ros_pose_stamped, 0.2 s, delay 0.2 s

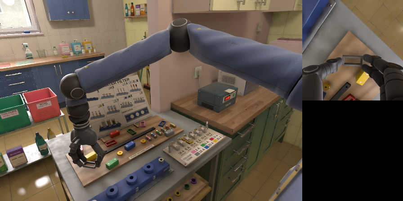R 763 189 44, 1 1 -100, 76 64 1, 52, tips 0 -38 177, 15 36 178, -15 36 178. Base. Camera 107 310 596, 75 -52 -41, -59 -81 -4
pose: {position: {x: 0.7629, y: 0.1893, z: 0.0436}, orientation: {x: 0.422, y: 0.907, z: 0.005, w: 0.002}}
gripper: {position: 0.0520}
thumb: {thumb_x: 0.0000, thumb_y: -0.0383, thumb_z: 0.1767}
index: {index_x: 0.0152, index_y: 0.0362, index_z: 0.1780}
middle: {middle_x: -0.0152, middle_y: 0.0362, middle_z: 0.1781}
base: {forward: 0.0000, left: 0.0000, turn_left: 0.000}

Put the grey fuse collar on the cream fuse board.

pose: {position: {x: 0.7449, y: 0.1320, z: 0.0883}, orientation: {x: 0.266, y: 0.964, z: 0.003, w: -0.001}}
gripper: {position: 0.0369}
thumb: {thumb_x: 0.0000, thumb_y: -0.0329, thumb_z: 0.1759}
index: {index_x: 0.0152, index_y: 0.0317, index_z: 0.1772}
middle: {middle_x: -0.0152, middle_y: 0.0319, middle_z: 0.1771}
base: {forward: 0.0000, left: -0.0001, turn_left: 0.000}
